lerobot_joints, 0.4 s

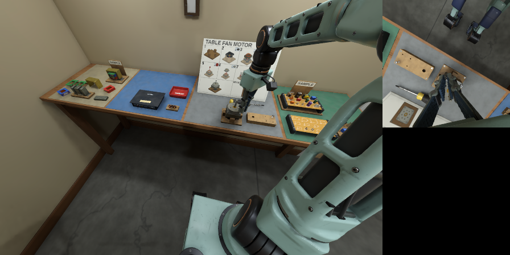R joints 30 20 39 99 -14 66 -32, 491 14 104, -1 -1 -100, -71 70 0, 8. Torso joints 194. Base. Camera -6 152 522, 61 14 -78, 22 -98 0
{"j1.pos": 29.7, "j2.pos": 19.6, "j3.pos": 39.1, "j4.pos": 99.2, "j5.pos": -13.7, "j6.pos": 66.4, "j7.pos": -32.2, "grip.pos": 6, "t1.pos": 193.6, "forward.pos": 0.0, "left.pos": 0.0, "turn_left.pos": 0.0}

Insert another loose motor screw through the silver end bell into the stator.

{"j1.pos": 29.5, "j2.pos": 20.0, "j3.pos": 38.9, "j4.pos": 99.8, "j5.pos": -14.0, "j6.pos": 65.5, "j7.pos": -31.9, "grip.pos": 0, "t1.pos": 193.7, "forward.pos": -0.1, "left.pos": 0.0, "turn_left.pos": 0.0}
